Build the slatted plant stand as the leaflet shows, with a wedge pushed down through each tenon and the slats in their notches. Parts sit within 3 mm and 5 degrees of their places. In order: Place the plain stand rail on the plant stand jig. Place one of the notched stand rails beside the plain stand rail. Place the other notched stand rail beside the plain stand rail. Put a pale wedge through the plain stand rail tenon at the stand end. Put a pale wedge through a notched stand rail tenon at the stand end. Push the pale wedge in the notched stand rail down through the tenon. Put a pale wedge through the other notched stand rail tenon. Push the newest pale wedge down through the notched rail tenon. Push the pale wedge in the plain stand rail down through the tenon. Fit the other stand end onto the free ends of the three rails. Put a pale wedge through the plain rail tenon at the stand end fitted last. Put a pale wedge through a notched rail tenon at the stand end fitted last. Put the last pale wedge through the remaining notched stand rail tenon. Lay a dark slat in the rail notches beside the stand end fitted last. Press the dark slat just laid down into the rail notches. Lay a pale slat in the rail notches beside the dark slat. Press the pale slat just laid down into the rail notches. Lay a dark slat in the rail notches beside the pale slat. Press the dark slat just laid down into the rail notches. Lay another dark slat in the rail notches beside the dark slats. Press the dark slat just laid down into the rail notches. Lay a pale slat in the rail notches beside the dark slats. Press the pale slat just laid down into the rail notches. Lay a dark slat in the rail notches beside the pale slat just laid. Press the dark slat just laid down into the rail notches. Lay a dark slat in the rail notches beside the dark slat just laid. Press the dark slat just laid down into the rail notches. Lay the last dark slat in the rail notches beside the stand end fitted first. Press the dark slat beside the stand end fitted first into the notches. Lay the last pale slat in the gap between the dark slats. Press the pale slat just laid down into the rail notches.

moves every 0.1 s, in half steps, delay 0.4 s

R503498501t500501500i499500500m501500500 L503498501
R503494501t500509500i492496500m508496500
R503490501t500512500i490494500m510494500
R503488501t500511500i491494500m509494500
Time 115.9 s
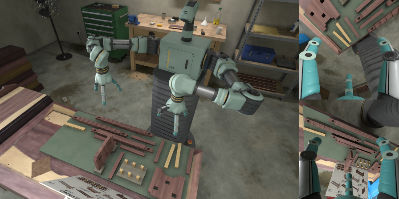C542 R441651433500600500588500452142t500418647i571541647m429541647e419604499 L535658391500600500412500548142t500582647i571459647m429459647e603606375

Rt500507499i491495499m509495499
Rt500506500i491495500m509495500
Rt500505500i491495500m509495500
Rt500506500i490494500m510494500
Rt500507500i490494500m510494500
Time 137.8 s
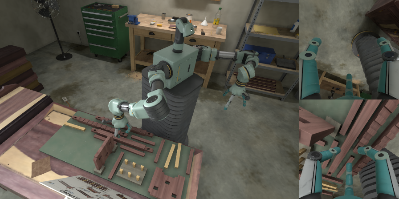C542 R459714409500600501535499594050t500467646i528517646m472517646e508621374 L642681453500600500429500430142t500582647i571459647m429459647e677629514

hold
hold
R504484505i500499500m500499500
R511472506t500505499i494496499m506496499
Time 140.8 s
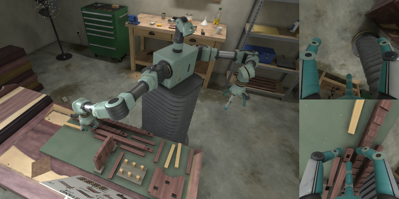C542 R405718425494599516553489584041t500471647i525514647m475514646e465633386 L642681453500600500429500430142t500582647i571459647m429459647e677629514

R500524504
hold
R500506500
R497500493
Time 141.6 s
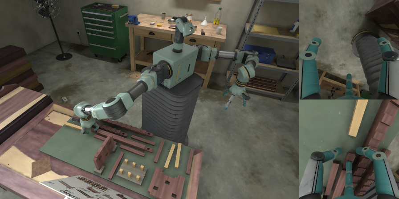C542 R404726425494599516553489584041t500471647i525514647m476514646e462635388 L642681453500600500429500430142t500582647i571459647m429459647e677629514

R492500475
R495500483m496497501
R495496489
R499480492m496496501
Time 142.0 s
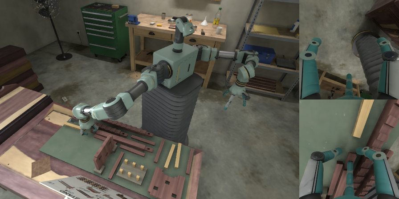C542 R403726421494599516553489584041t500471647i525514647m477517646e463635388 L642681453500600500429500430142t500582647i571459647m429459647e677629514

R502462495
R511438495
R520420496
R533406495497496499500m501501500
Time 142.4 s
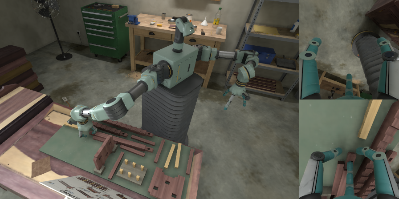C542 R402726418495599516553489584042t500471647i525514647m476517647e463635387 L642681453500600500429500430142t500582647i571459647m429459647e677629514

R544400496497494497500m502502499
R550398496495492498500
R555400496494492496500
R561406495494490496500
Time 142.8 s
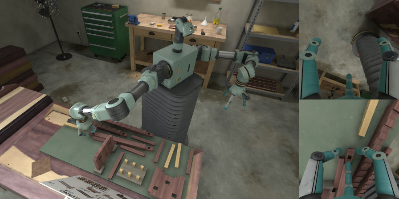C542 R404717417494599516552490584042t500471647i525514647m473513647e469632384 L642681453500600500429500430142t500582647i571459647m429459647e677629514

R570414496496488495500t500496500i503502500m497502500
R583428495496488495500t500495500i504502500m496502500
R593440495494488496500i503502500e585472479
R602458493493486494500
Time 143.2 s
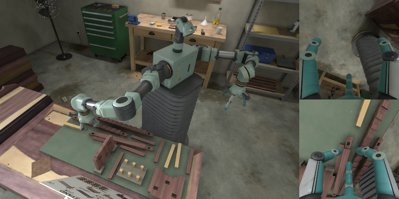C542 R412700416494599513549491587042t500471647i525514647m475515646e478625380 L642681453500600500429500430142t500582647i571459647m429459647e677629514

R608472493491486495500
R611486494493486494500
R611496494493486494500
R607508495493486494500
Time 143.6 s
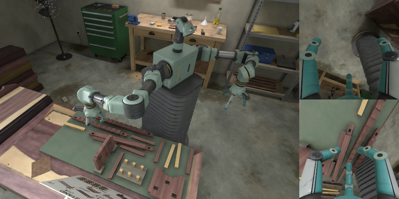C542 R426689414496599509542493590050t500467647i528516647m471517647e491620377 L642681453500600500429500430142t500582647i571459647m429459647e677629514

R602522493493486494500
R588540493494486496500
R573558493494488496500
R548576495495492498500e534538494
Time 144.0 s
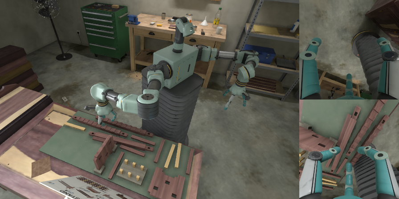C542 R444687412497600505534496594051t500466647i529517647m471517647e506616375 L642681453500600500429500430142t500582647i571459647m429459647e677629514

R526586495497494497500e512548493
R505594496
R493592494
R485588496
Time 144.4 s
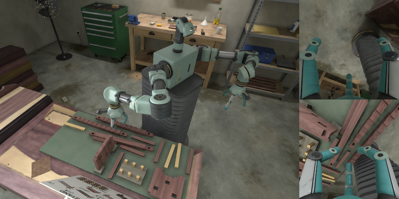C542 R459694411499600501527499596051t500466647i529517647m471517647e516619375 L642681453500600500429500430142t500582647i571459647m429459647e677629514

R485576496498500501500
R488558498
R491538499
R496520502
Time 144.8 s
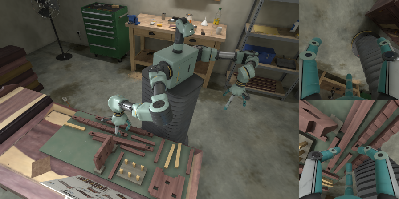C542 R460710409500600501525499597051t500466647i529517647m471517647e513627373 L642681453500600500429500430142t500582647i571459647m429459647e677630514

hold
R499500503
hold
hold
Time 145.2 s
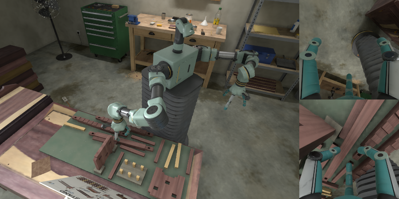C542 R458719409500600500525500597051t500466647i529517647m471517647e510632373 L642681453500600500429500430142t500582647i571459647m429459647e677630514

R498512501496502502500e502512499
R498526501492504501500e495520498
R498536501490504502500e488522498
R498538501
R500532500
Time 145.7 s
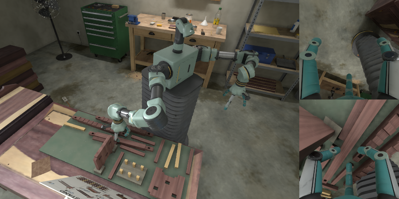C542 R458721409500600500525500597051t500466647i529517647m471517647e509632373 L642681453500600500429500430142t500582647i571459647m429459647e677630514

R501524502498500501500
R501512502
hold
hold
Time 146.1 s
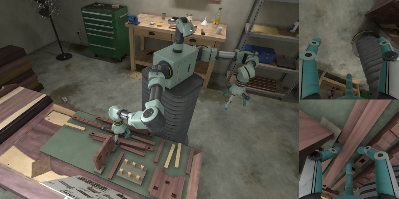C542 R458727408499600496527505596051t500466647i529517647m471517647e507636373 L642681453500600500429500430142t500582647i571459647m429459647e677629514

Rt500505500i496498500m504498500
Ri495497500
Rt500506500i495497500m504498500
Rt500500499i495497500m504498500
Rm504498500
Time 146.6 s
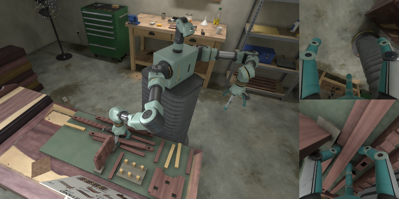C542 R458729408499600495527505596051t500467647i529516647m471517647e506637373 L642681453500600500429500430142t500582647i571459647m429459647e677629514

Rt500506498i496497498m503498499
Rt500513497i490493495m510494496
Rt500518494i482489490m517490491
Rt500518493i483488490m517489491
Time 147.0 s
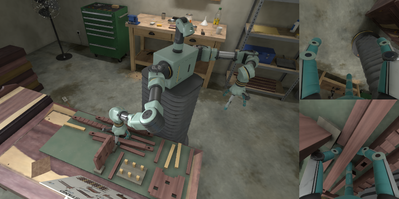C542 R458729408499600495527505596041t500469647i523514647m476514647e506637373 L642681453500600500429500430142t500582647i571459647m429459647e677629514

Rt500520492i488488493m511489494
Rt500519493i496488497m503490497
Rt500518493i499488498m499490499
Rt500517494i501488498m498490499
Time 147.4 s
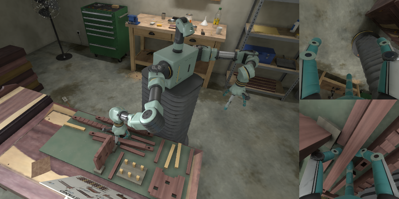C542 R458729408499600495527505596027t500472646i513512643m486512643e506637373 L642681453500600500429500430142t500582647i571459647m429459647e677629514

Rt500516494i503489499m496491500
Rt500515495i505490500m495491501
Rt500514495i506490501m493492501
Ri506491501m492492501
R500500500t500513495i506493500m493493500
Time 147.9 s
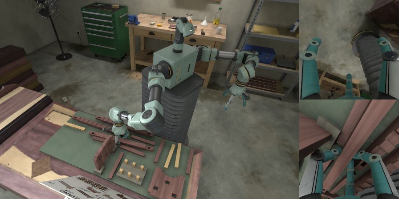C542 R458729408499600495527505596025t500471647i511511643m488512643e506637373 L642681453500600500429500430142t500582647i571459647m429459647e677629514

Rt500512496i506493500m495494500
hold
Rt500516494i501490498m500491498
Rt500519492i498488497m503489497
Rt500518493
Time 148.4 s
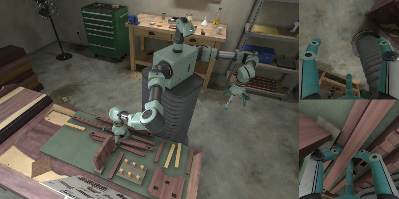C542 R458729408499600495527505596030t500471647i515512645m483512645e506637373 L642681453500600500429500430142t500582647i571459647m429459647e677629514

hold
R501486502i498487497m503488497
R501466502i499487497
R499434503
R499398503t500517493i500489497m501489497e530440500
R499370503i501489498m500490498e537428504
R500352504t500516494i501490498e542422506
R493350503e533424510
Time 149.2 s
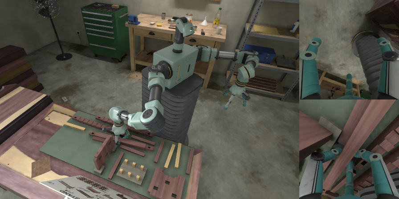C542 R458725408499600495526505596029t500471647i515512645m483512645e507635373 L642681453500600500429500430142t500582647i571459647m429459647e677629514

R482356503e519426514
R461374501500502500500m499491498
R436398499
R408424498500504500500
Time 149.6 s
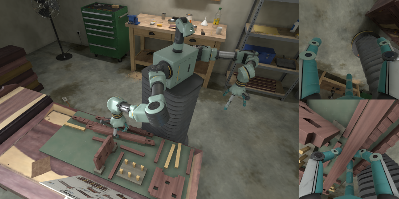C542 R458703408499600495527505596030t500471647i515511645m483512645e513622374 L642681453500600500429500430142t500582647i571459647m429459647e677629514

R383452496500504500500
R365474495500504500500
R354488495498504501500
R352494494498506501500
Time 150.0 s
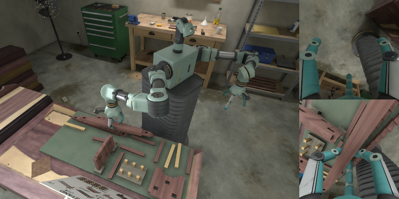C542 R449685407499600495528505596030t500471647i515511645m483512645e508613376 L642681453500600500429500430142t500582647i571459647m429459647e677629514

R352496494m500490498e379522532
R351496492498506501500
R349494493499504503500
R354500491499504503500
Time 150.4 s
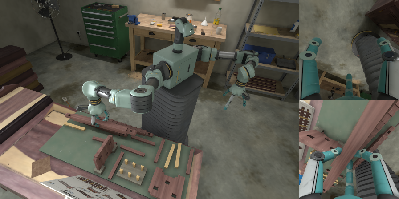C542 R426683406499600495530505595030t500471647i515511645m483512645e488612380 L642681453500600500429500430142t500582647i571459647m429459647e677630514

R362510492499504503500
R380528490
R402548490498504501500
R430568489
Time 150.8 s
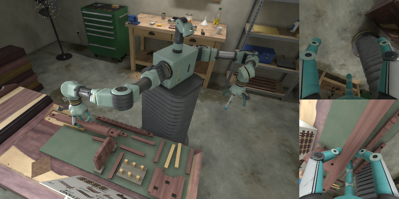C542 R401683404499600496533504594030t500471647i515511645m483512645e468617387 L642681453500600500429500430142t500582647i571459647m429459647e677629514

R456584489
R482594488
R500598489
R511592491
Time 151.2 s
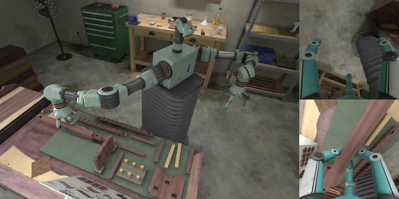C542 R383690402499600496535504594030t500471647i515511645m483512645e453626396 L642681453500600500429500430142t500582647i571459647m429459647e677630514

R514582492
R513566494
R510548498
R506528499
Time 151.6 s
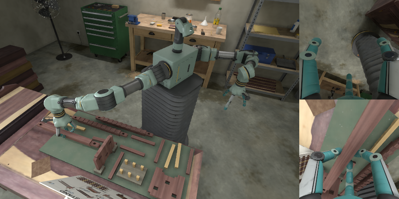C542 R382707400499600496535505594030t500471647i515511645m483512645e450631398 L642681453500600500429500430142t500582647i571459647m429459647e677630514

hold
R503500501
hold
hold
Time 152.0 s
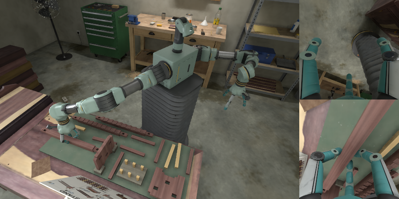C542 R383717399499600495535505594030t500471647i515511645m483512645e449633398 L642681453500600500429500430142t500582647i571459647m429459647e677630514

hold
hold
hold
hold
R500492504
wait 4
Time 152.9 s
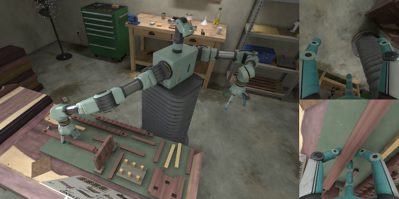C542 R384718399499600495535505594030t500471647i515511645m483512645e449633398 L642681453500600500429500430142t500582647i571459647m429459647e677630514

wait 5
R503494503498502501500
R507494501499502503500
R511494500
R512492497501502502500
R513494499
R514494498
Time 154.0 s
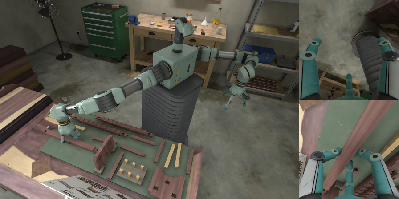C542 R384717399498600495535505593030t500471647i515511645m483512645e450632398 L642681453500600500429500430142t500582647i571459647m429459647e677630514

R514494496
R514494496
R512494497
R513496499
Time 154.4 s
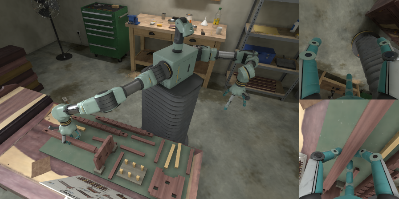C542 R385717398497600496536505593030t500471647i515511645m483512645e452631397 L642681453500600500429500430142t500582647i571459647m429459647e677630514

R511494500
hold
R503494501
hold
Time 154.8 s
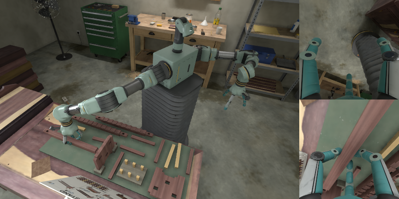C542 R388717397497600496536505593030t500471647i516511645m483512645e453629395 L642681453500600500429500430142t500582647i571459647m429459647e677630514

hold
R514496498
R529494492
R542494486
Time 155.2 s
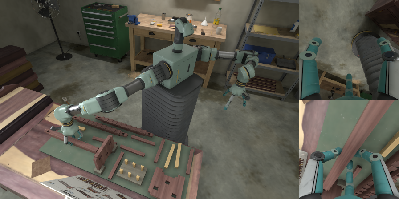C542 R389717397497600496536505593030t500471647i516511645m483512645e454629395 L642681453500600500429500430142t500582647i571459647m429459647e677630514

R546494487
R541494489
R533494490
R520494496499498498500
R510496498
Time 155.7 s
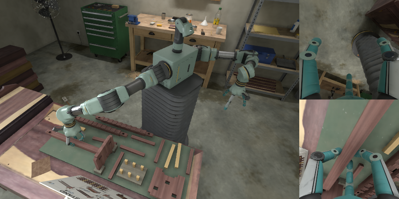C542 R394717395497600495536505593030t500471647i516511645m483512645e457626392 L642681453500600500429500430142t500582647i571459647m429459647e677630514

R501504502499500494500
R497512503496500491500t500512496i500493499m500493499
R498512505t500504499i500498500m500498500
R500506504498500494500t500499500i501500500m499500500
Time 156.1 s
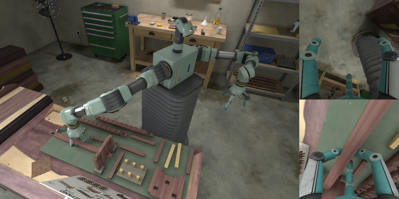C542 R398717394498600495536505593030t500471647i516511645m483512645e460624390 L642681453500600500429500430142t500582647i571459647m429459647e677629514

Rt500498500i502501500m498501500
Rt500497500i503501500m497501500
Rt500497500i504502500m496502500
Rt500495499i510504501m491504501
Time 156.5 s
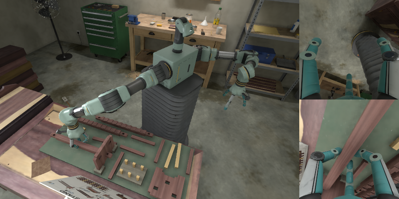C542 R398719394502600494536505593032t500469647i516512645m483512645e458626392 L642681453500600500429500430142t500582647i571459647m429459647e677629514

Rt500498499i510504501m491503501
Rt500500499i508503501m493502501
Rm496501501
Rt500501500i503501500
